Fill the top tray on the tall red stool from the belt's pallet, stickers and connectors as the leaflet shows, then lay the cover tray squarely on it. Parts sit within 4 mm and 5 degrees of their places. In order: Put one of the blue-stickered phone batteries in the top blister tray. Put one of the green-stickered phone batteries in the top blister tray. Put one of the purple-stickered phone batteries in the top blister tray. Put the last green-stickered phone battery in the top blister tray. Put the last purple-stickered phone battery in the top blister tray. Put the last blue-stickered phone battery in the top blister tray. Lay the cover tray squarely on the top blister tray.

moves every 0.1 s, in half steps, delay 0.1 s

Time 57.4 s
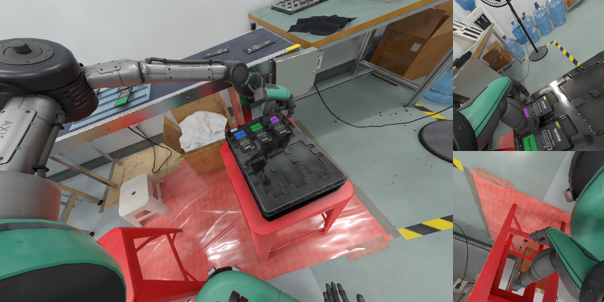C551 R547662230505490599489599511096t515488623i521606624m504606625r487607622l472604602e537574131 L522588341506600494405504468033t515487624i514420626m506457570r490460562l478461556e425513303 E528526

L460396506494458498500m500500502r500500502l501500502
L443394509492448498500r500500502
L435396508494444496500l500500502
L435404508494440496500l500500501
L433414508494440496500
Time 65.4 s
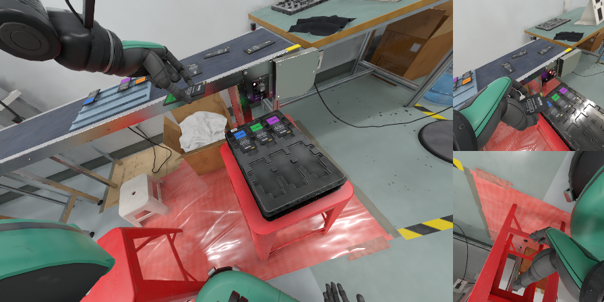C551 R548662230505490599489599511096t515488623i521606624m504606625r487607622l472604602e537574131 L470539322540591498494501400026t516482624i515426625m506456563r490458556l478458551e376501251 E528526

L587532457498562498500
L581550457498562498500
L573570456498564498500
L563588456500564498500
L557602457500562500500
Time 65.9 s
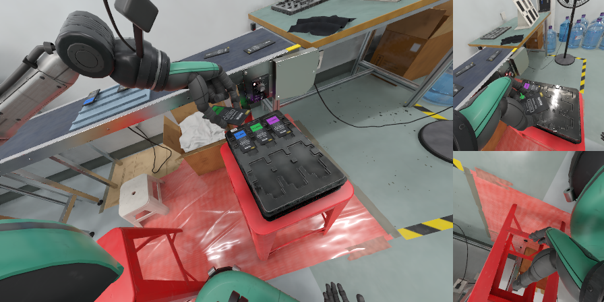C551 R548662230505490599489599511096t515488623i521606624m504606625r487607622l472604602e537574131 L490551308533591476440500420026t516482624i515426625m506456563r490458556l478458551e379525271 E528526

L552612461500560500500t503482497m500499500r500499499
L550616469498558500500
L543614476500550500500e549582521
L533602482500538498500
L517584487500526500500
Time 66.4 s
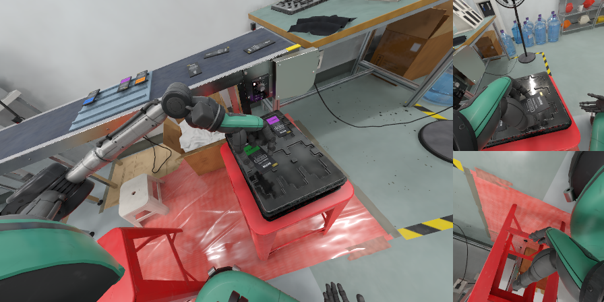C551 R547662230505490599489599510096t515488623i521606624m504606625r487607622l472604602e537574131 L502579298516591463409499459026t518482624i515426625m506455563r490457556l478458551e392553279 E528526

L504564492500514500500t500482496
L498542498
L498526500t499485497i501514497
L498512502t499490499i501509499r500499500
Lt500492499i501508499
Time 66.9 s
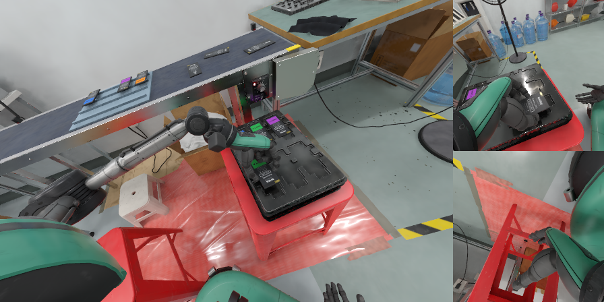C551 R548662230505490599489599511096t515488623i521606624m504606625r487607622l472604602e537574131 L503592296513591461405500468026t517482624i515426625m506455563r490457556l478458551e395560278 E528526

Lt500492499
L500502502
Lm500501501r500500501
hold
hold
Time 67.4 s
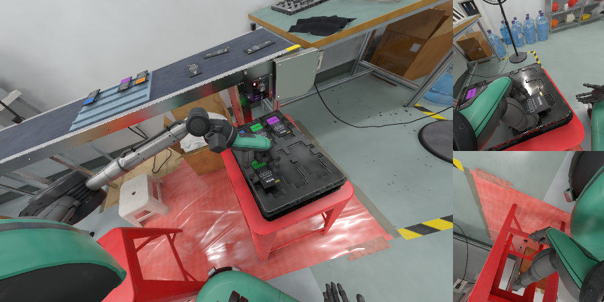C551 R548662230505490599489599511096t515488623i521606624m504606625r487607622l472604602e537574131 L503592296513591461405500467026t516482625i515426625m506455563r490457556l478458551e395560278 E528526

L498508502506502498500
L498514502510502497500
L498518500508502496500
L498520502506500498500
L498520502
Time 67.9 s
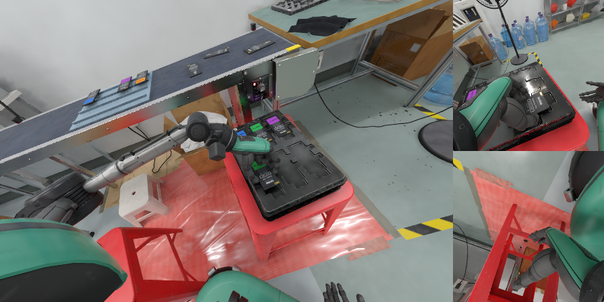C551 R548662230505490599489599511096t515488623i521606624m504606625r487607622l472604602e537574131 L503595296515593466405503469026t516482625i515426625m506456564r490457557l478458551e394560277 E528526

L500514502
L500508502
Lt500490498i501510498
Lt499488498i501512498r500500499
Lt499486498i501514498m500499499
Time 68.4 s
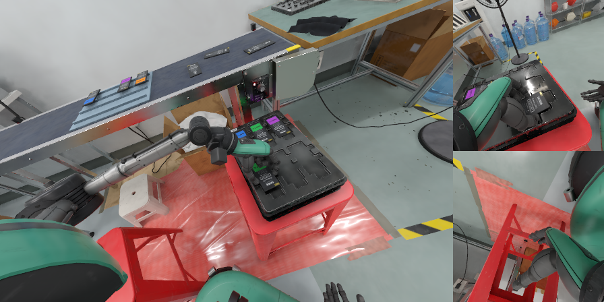C551 R548662230505490599489599511096t515488623i521606624m504606625r487607622l472604602e537574131 L503597296515593467405504468026t517482624i515426625m506456564r490457557l478458551e394560276 E528526

Lt500484497i502515497
Lt499483497i502517496
Lt499482497
Li502517496
Lt500486498i502513498
Lt500495499i501504499
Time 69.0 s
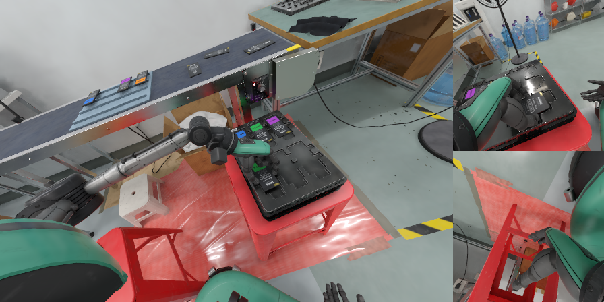C551 R548662230505490599489599511096t515488623i521606624m504606625r487607622l472604602e537574131 L503597296515593467405504468026t517482624i515427625m506455563r490457556l478458551e394560276 E528526

L498502502t500501500i500499500
Li500499500
Lt500502500i500499500
L500498502t500503500i500499500
L500492502t499506500i500495500m500501502r500501501l500501501
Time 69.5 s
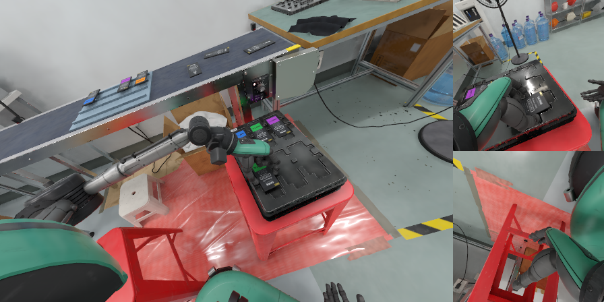C551 R548662230505490599489599511096t515488623i521606624m504606625r487607622l472604602e537574131 L503597296515593467405504468029t517484624i515424625m506455563r490457556l478458551e393560276 E528526

L500484502t498505500m500501505r500500503l500501504
L500474502t498501500i500497500m500500506r500501504l500501503
L500460502m500500506r500503505l501501505
L498448502m500500505r500503504l501501504
L492430504502502500500m500501505r500502504l501501504
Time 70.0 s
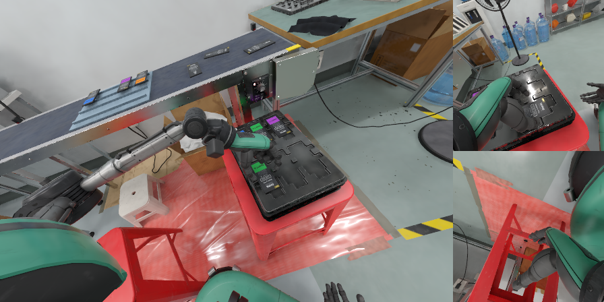C551 R548662230505490599489599511096t515488623i521606624m504606625r487607622l472604602e537574131 L503589296515593467405504468035t515487624i515419625m506456570r490460562l478460556e393559277 E528526

L484412505506500502500r500500502l500500502
L469396508510500505500r500500502l500500502
L455388509512500505500l500500501
L445384511514502507500r500499501
L439386513516502507500r500499501e474434495
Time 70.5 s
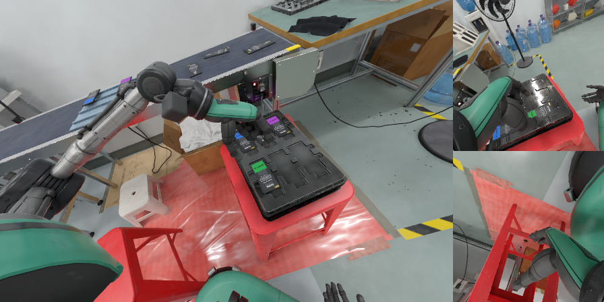C551 R548662230505490599489599511096t515488623i521606624m504606625r487607622l472604602e537574131 L495564298512596475405504469034t515487624i515419625m506456574r490461565l479461560e390549280 E528526

L429396522516500509500
L420410531516500509500
L426442534514502507500
L440472533512502507500e474452464
L448488531510502507500e495514490
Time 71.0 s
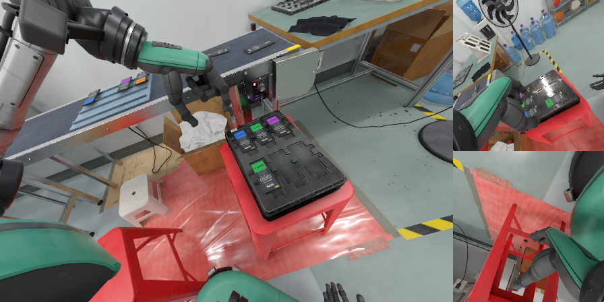C551 R548662230505490599489599511096t515488623i521606624m504606625r487607622l472604602e537574131 L478542306506599490405503470034t515487624i515419625m506456574r490460566l479461560e382531274 E528526

L448490531510500505500
L429494544514500505500
L408498559518500509500
L394504568521502511500
L390506572523502513500
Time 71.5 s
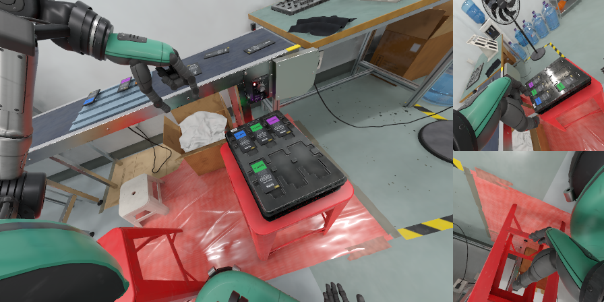C551 R548662230505490599489599511096t515488623i521606624m504606625r487607622l472604602e537574131 L460540319502600503405503470034t515487624i515419625m506456574r490460566l479461560e383542273 E528526

L390504574523500513500
L392504574523500513500
L390504572523500511500
L390506574523500511500
L390506574523500513500
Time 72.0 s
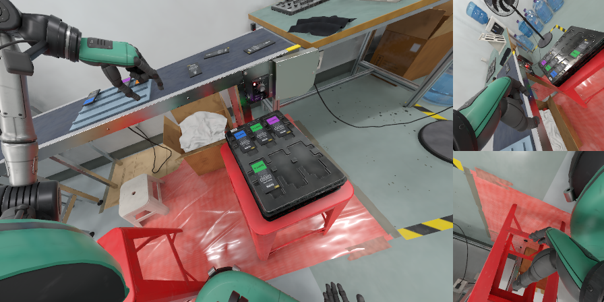C551 R548662230505490599489599511096t515488623i521606624m504606625r487607622l472604602e537574131 L433540339495597524404503471034t515487624i515419625m506456574r490460566l479461560e384550271 E528526

L390506574521500513500
L390504574521502511500
L389504576520502509500
L389506576520500509500
L391506576518500509500
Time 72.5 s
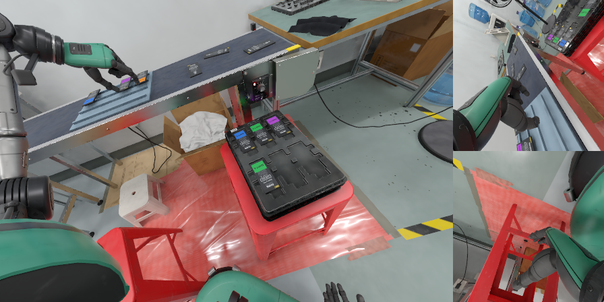C551 R548662230505490599489599511096t515488623i521606624m504606625r487607622l472604602e537574131 L406540360490590542404501473034t515487624i515419625m506456574r490460566l479461560e383546271 E528526

L410508567514500509500e497452514
L433508554510498507500e499456512
L449510547508498504500
L453512545508498504500
L461518550
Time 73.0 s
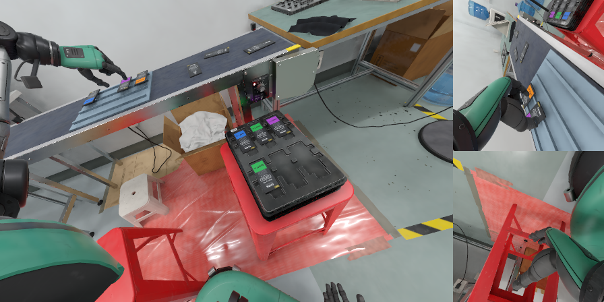C551 R548662230505490599489599511096t515488623i521606624m504606625r487607622l472604602e537574131 L388541376486585550404500473034t515487624i515419625m506456574r490460566l479461560e383534275 E528526

L473524551504500502500
L486518541
L492512528
L495506516
hold
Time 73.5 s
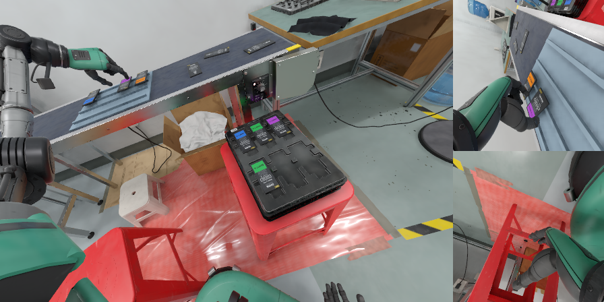C551 R548662230505490599489599511096t515488623i521606624m504606625r487607622l472604602e537574131 L384544386486584552404500474034t515487624i515419625m506456574r490460566l479461560e391533285 E528526

hold
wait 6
L498504504
hold
hold
hold
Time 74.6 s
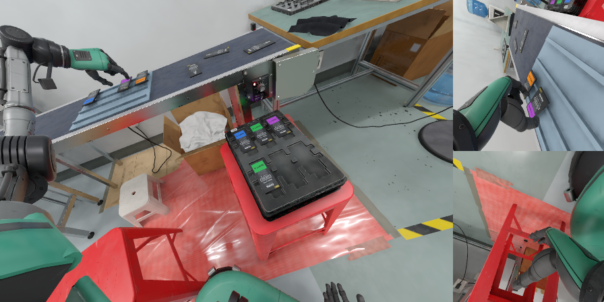C551 R548662230505490599489599511096t515488623i521606624m504606625r487607622l472604602e537574131 L384545386485584553404500473034t515487624i515419625m506456574r490460566l479461560e391533285 E528526

L504516504500504498500
L506528504500506498500
L504532504
L500526504
hold
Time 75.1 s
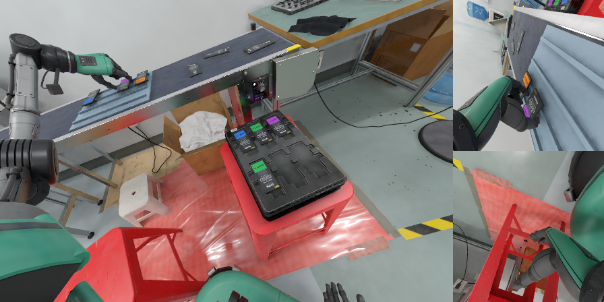C551 R548662230505490599489599511096t515488623i521606624m504606625r487607622l472604602e537574131 L385549386487584553403501476034t515487624i515419625m506456574r490460566l479461560e391535285 E528526

hold
L500504502
hold
hold
hold
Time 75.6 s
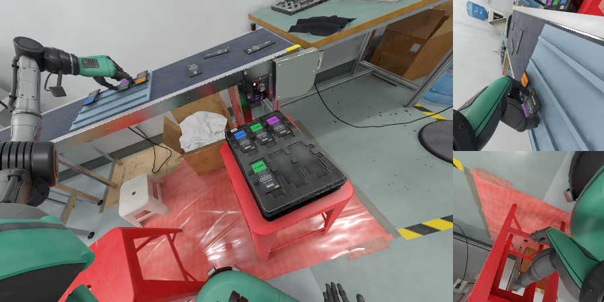C551 R548662230505490599489599511096t515488623i521606624m504606625r487607622l472604602e537574131 L385550386487584553403501476034t515487624i515419625m506456574r490460566l479461560e391536284 E528526

Lt500494500i500506500
L500502502t500489500i500511500
Lt501494499i501506499
Lt501488498i502511498m500500497r500500497l500500497
Lt501483496i502517496l501500497
Lt501483497m500500497r500500497
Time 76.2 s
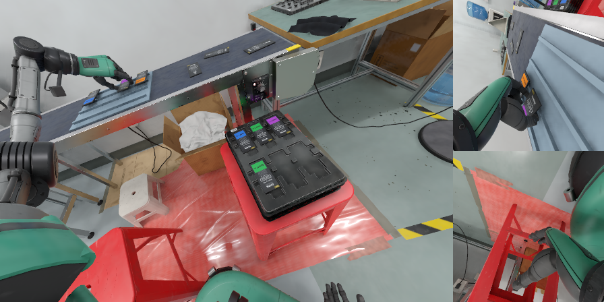C551 R548662230505490599489599511096t515488623i521606624m504606625r487607622l472604602e537574131 L385550386487584553403501476026t515481624i515425625m506456572r490460564l478461558e391536284 E528526

L498500504t501483497i502517497m500500497r500500497l501499498
L498494502m500500497l501500498
L500478498m500500497r500500497l500500498
L504464492m500500497r500500497l500500498
L523458481
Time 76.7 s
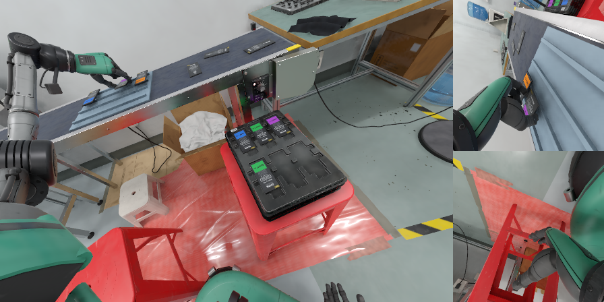C551 R548662230505490599489599511096t515488623i521606624m504606625r487607622l472604602e537574131 L385547386487584553403501476025t515481624i516425625m506456568r490460560l479460555e391535284 E528526

L542462468500500498500m500500497r500499497l500499498
L556476465e467510452
L562488466e480528465
L560498467m500499498r499499499l500499499e495546480
L566500464e503554486
